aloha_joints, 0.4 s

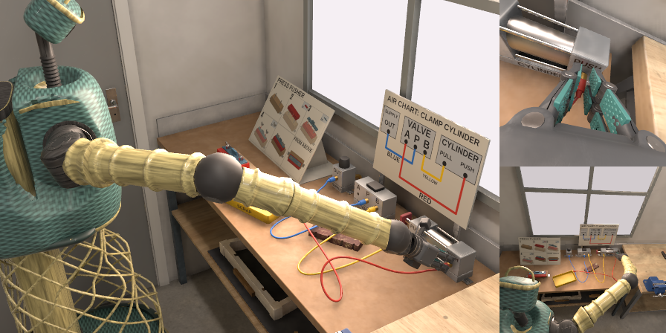R joints 109 49 30 60 -3 -15 117, 1016 -642 74, 77 12 -63, 21 -98 6, 15. Torso joints 628. Camera 214 -1718 1109, 21 84 -49, 96 -26 -5
[1.896, 0.850, 0.529, 1.052, -0.050, -0.260, 2.050, 0.14, 0.628]

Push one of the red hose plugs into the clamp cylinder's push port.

[1.857, 0.840, 0.581, 1.014, -0.039, -0.252, 2.026, 0.00, 0.628]
